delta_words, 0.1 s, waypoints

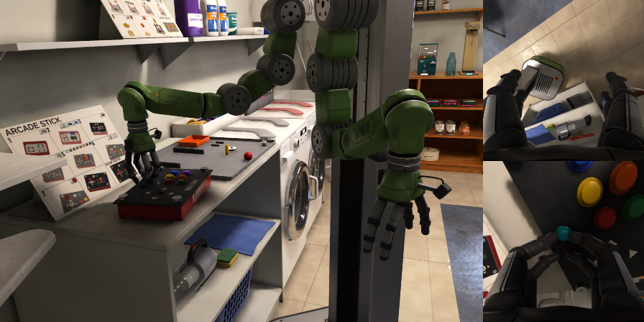R -322 402 1179, 0 100 0, 85 0 -53, 13, tips 18 -15 146, 18 15 146, -18 13 146, -18 -14 145. L 298 401 734, 0 100 0, -79 0 -62, 126, tips 18 74 147, 18 -74 147, -18 -74 147, -18 74 147. Base. Camera 477, -1 29 96, 100 5 0

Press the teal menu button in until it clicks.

R down 8 tipaway 0 close 13t500505498i500494498m500494498r500506498 L right 0 tipaway 0 B500500500
